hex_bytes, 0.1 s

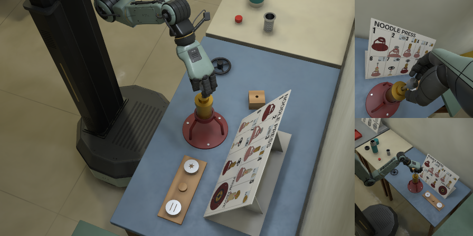R -5 1103 846, 0 100 1, 44 1 -90, 39, tips 19 27 148, 31 85 150, 8 85 149, -13 49 78. Base. Camera 1388, -7 84 54, 100 8 0

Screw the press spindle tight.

7F68067FE7EF7E5653A92800800800800800800800800800800800800800800800
